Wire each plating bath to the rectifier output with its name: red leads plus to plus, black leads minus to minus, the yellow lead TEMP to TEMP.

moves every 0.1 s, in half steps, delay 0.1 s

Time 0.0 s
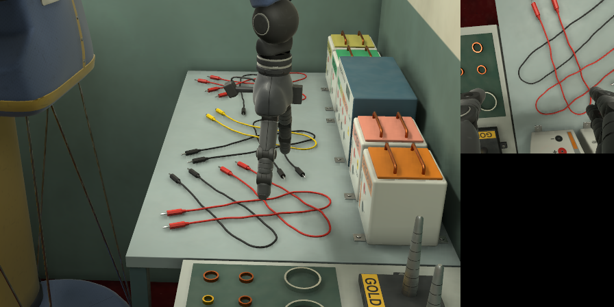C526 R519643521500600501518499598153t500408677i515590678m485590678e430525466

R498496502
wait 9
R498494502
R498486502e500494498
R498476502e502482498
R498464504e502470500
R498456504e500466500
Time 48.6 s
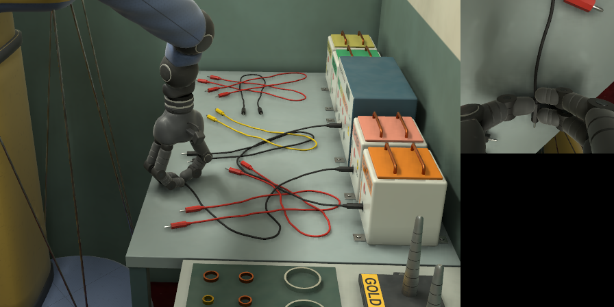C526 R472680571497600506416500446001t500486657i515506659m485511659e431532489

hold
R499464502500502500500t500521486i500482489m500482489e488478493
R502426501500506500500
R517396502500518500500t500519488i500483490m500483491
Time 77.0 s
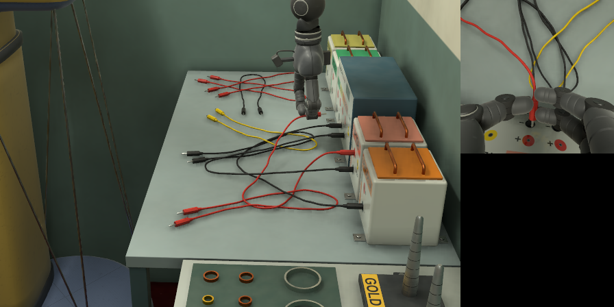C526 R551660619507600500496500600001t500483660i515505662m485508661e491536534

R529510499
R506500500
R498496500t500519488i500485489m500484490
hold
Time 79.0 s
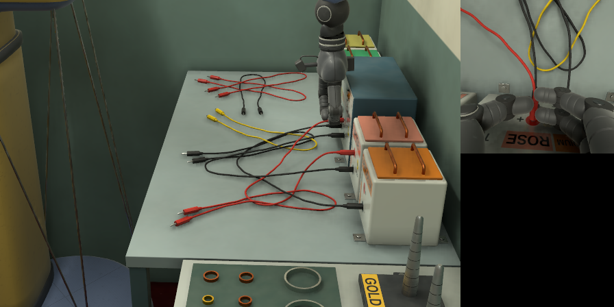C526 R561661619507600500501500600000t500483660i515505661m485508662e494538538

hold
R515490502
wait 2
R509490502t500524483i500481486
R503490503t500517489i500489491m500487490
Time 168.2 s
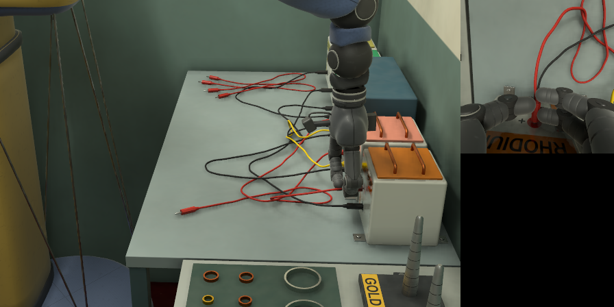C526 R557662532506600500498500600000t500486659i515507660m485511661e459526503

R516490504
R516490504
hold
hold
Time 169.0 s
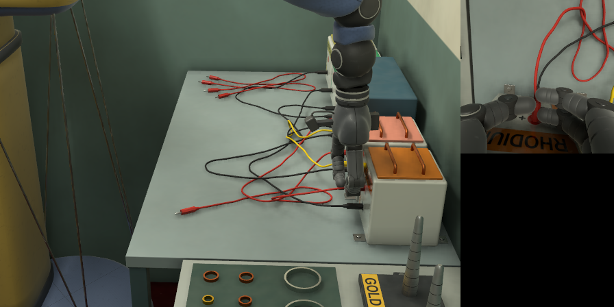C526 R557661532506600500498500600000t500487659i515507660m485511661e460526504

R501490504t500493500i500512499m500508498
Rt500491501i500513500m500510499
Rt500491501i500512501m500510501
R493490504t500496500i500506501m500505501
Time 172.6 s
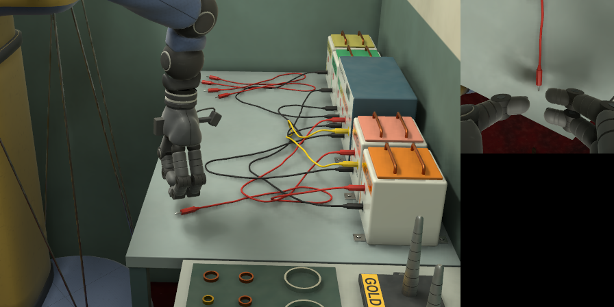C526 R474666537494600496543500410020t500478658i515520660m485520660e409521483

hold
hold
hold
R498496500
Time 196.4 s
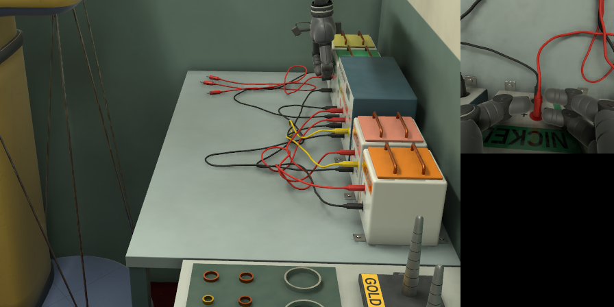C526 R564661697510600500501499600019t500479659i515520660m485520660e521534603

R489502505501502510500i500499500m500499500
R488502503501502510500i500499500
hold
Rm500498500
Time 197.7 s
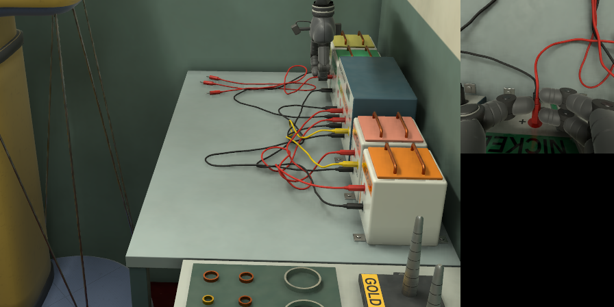C526 R562662697503600501502499600005t500484659i515510660m485512661e521535604

Rt500513492i500492495m500491494
Rt500520487i500487491m500484491
Rt500517490i500488493m500485492
Rm500484492
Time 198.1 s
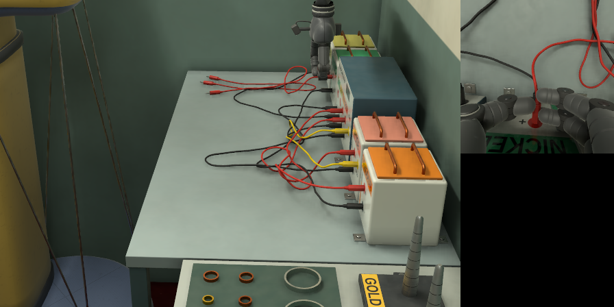C526 R562662697503600500502499600001t500487658i515507659m485513660e521535604

Rt500517489i500488493m500483491
Rt500518488
Ri500487492m500482490
R500498502t500519487m500481490
R502498501
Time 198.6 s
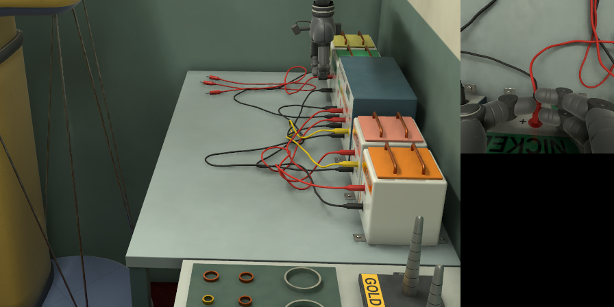C526 R562662697503600501503499600000t500487658i515506659m485512660e521535604

R506498500t500520486i500486491m500480489
R508498500
R510496499t500521485i500485490m500480488
R510496499
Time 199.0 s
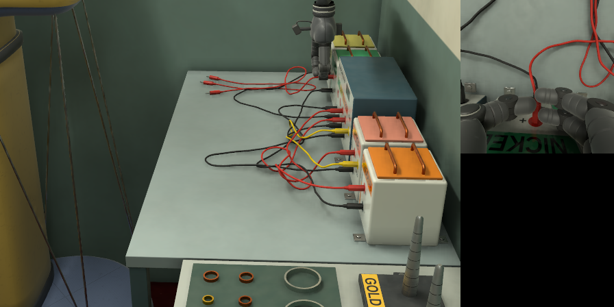C526 R563662697503600501502499600000t500487658i515506659m485512661e521536605

R512496499
R516496498t500522485i500485490m500479488
hold
R516496498
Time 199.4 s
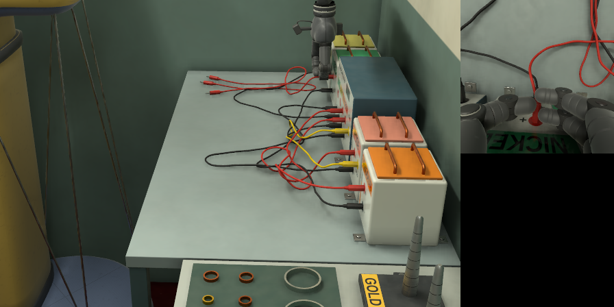C526 R563661697503600501502499600000t500487659i515506659m485512661e521536605

hold
hold
R508496500t500520486i500487491m500481489e501494506
R502496500t500509493i500497496m500491494
Rt500496499i500510500m500503498
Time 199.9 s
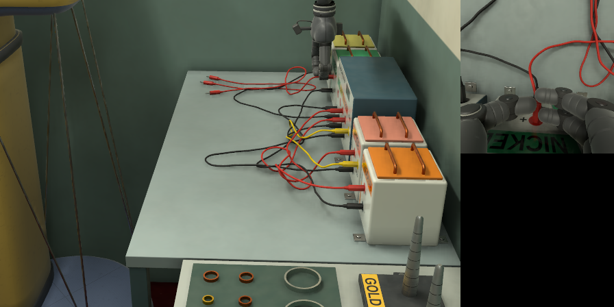C526 R563661697503600500502499600000t500487659i515506659m485512661e521535605

R502496500t500491501i500514501m500508499
Rt500490501i500514501m500508500
R496490501t500492501m500508501
R480470503t500497499i500503500m500503500
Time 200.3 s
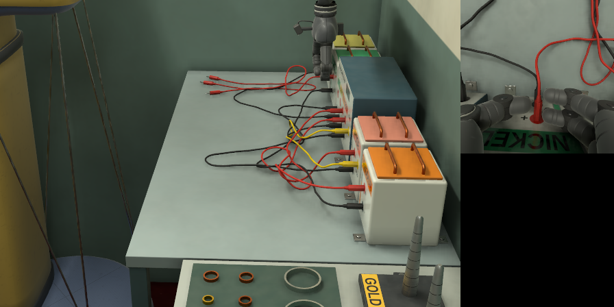C526 R564661697503600501502499600020t500478659i515521660m485520660e521534604

R460450504t500500499m500501500
R425448507500492500500t500501500m500499500
R395460508500480500500i500499500e498480478
R393478509498454500500m500499500e499480488
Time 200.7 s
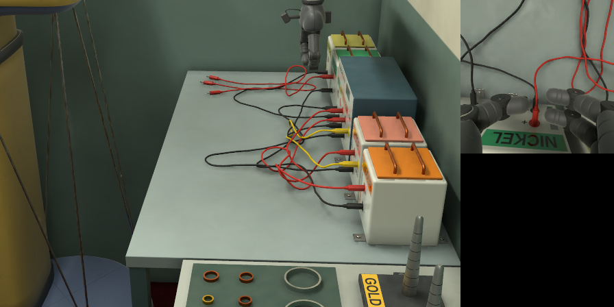C526 R552652697504600501498499600021t500478658i515521660m485521660e521530600

R408492513498428500500e500476494
R427500512500416502500e502476500
R438502509500412502500e500480502
R447498509500410500500
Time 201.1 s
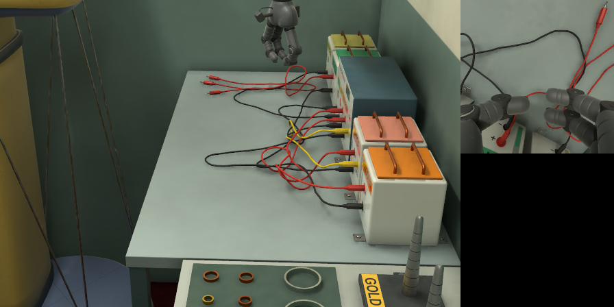C526 R532651699504600503441500581020t500478659i515520660m485520660e521523598

R445500512500410500500
R442504508500410502500
R445498510500410502500e502474510
R447500509500410500500e503472518
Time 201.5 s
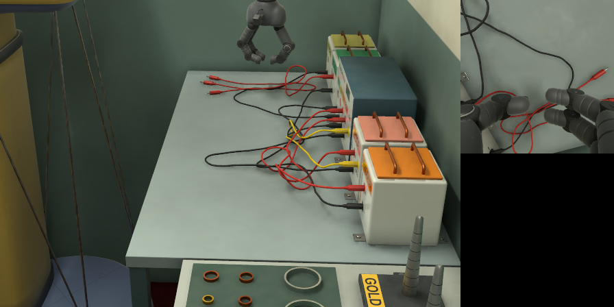C526 R521652701501600505404500526020t500478659i515520660m485520660e521519600

R447500509500410500500e502480516
R445502510500412502500e502484516
R445502512500412502500e503478520
R445502512500410502500e503476528
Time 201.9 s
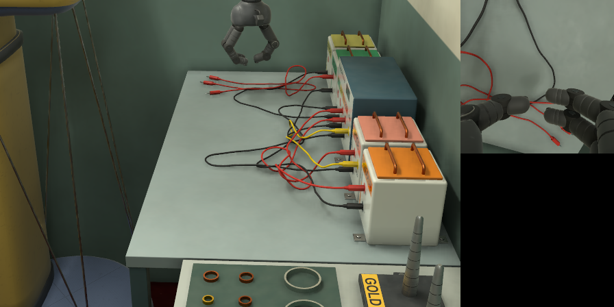C526 R511652703499600505405500469020t500478659i515520660m485520660e522515604

R447504509500410502500e502478532
R447502511500412502500
R445504512500412502500
R445504512500410502500
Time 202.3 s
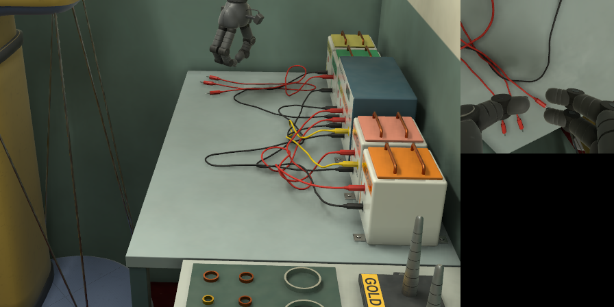C526 R498654705495600503452500412020t500478659i515520660m485520660e522509614

R445508512500410502500e499482554
R438516516500414502500e498486566
R433528519500420502500
R450544521500444500500
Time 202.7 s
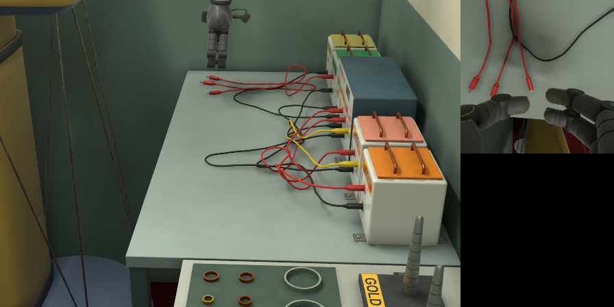C526 R485658708493600499514500401020t500478659i515520660m485520660e522506628

R474554519500470500500
R490538511
R497512503500498500500
hold
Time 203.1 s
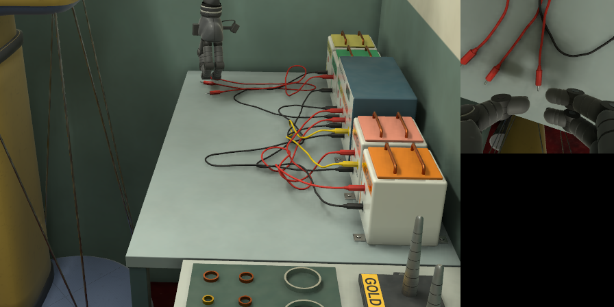C526 R482666710493600498528500404020t500478659i515520660m485520660e522512634

hold
hold
hold
R499500502
hold
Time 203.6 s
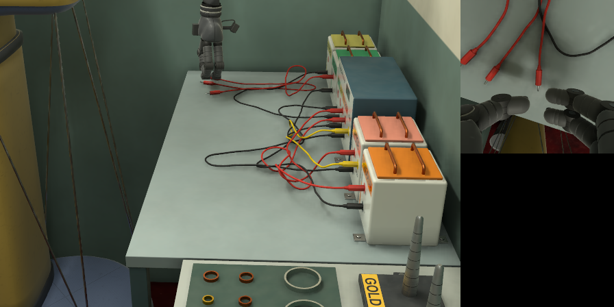C526 R481665710494600499528500404020t500478659i515520660m485520660e522512634

R497500503
hold
hold
hold
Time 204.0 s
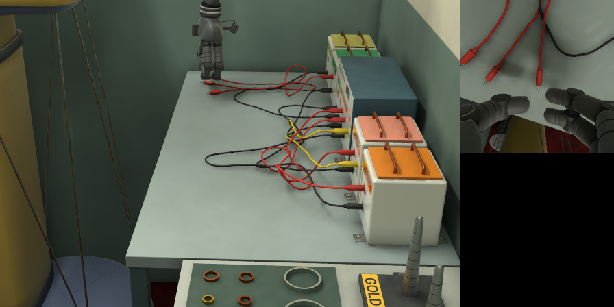C526 R481666710493600499527500404020t500478659i515520660m485520660e522513635

R520518507500498500500
R542538512
R540550512498496500500
R527552510
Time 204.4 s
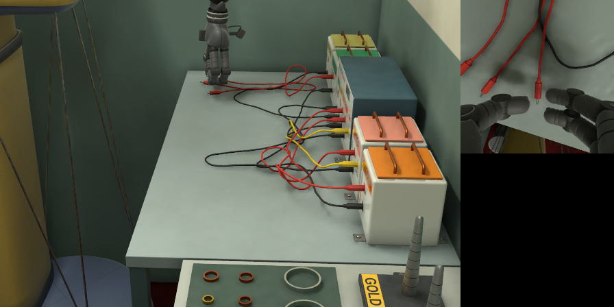C526 R488673712493600498529500404020t500478659i515520660m485520660e522517636

R512546507e501572479
R501532504e501562473
R498516499e499530490
R498504500t500503501i500497502m500496500e500508498
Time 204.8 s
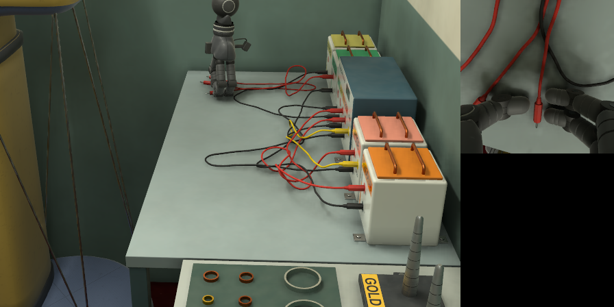C526 R490680712493600498530500404019t500479658i515519658m485520660e522527634

Rt500504501m500495500
Ri500497502m500495500
Rt500503501i500497502m500495500
Rt500503501i500497502m500495500
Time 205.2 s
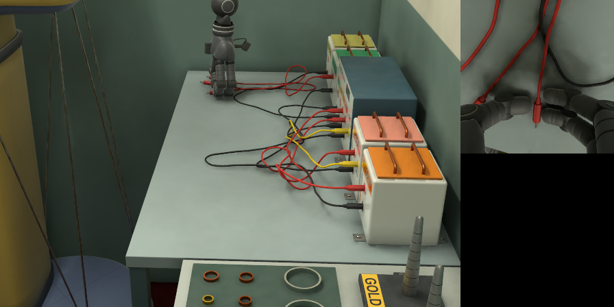C526 R490680713494600498530500404010t500483658i515516659m485515660e522527633

Ri500497502m500495500
Rt500503501i500496502m500495500
Rt500498500i500496501m500500499
Ri500496501m500501499
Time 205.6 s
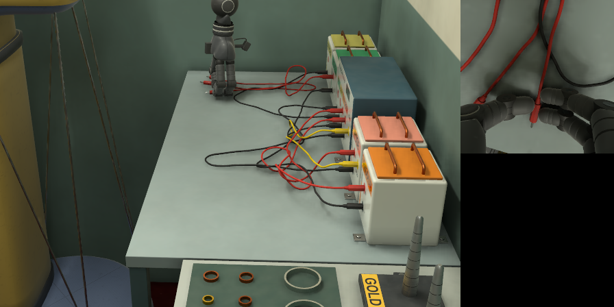C526 R490679712494600498530500404005t500485658i515512659m485512661e522527633

Ri500496501
Ri500496501
hold
Ri500497501
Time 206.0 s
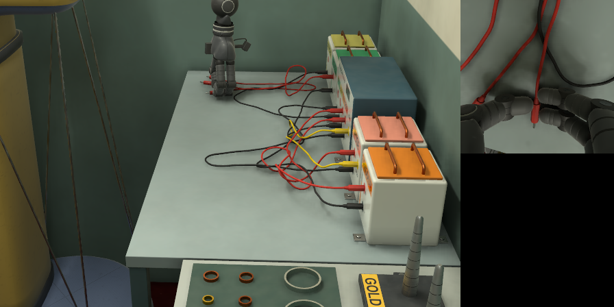C526 R490680712494600498529500404006t500483658i515509659m485513660e522527633

Ri500497501
hold
Ri500497501
Ri500497501
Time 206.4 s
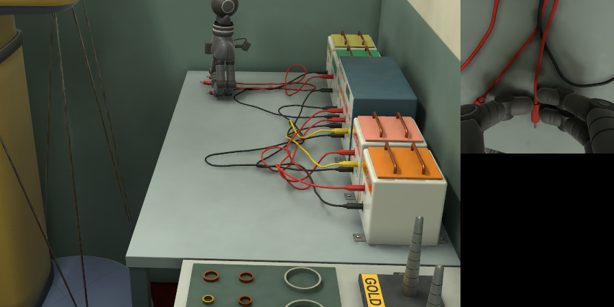C526 R490680712494600498529500404006t500483658i515507659m485514660e522527633

Ri500500501
Rt500508497i500496498m500494497
Rt500516491i500490494m500487493
Rt500522486i500484490m500482489
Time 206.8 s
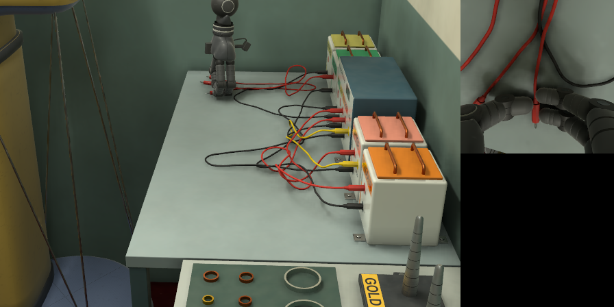C526 R490680712494600498529500404002t500485657i515507658m485512659e522527633

Rt500520487i500484491
Rm500483490
hold
Rt500519487i500483491
R497496503
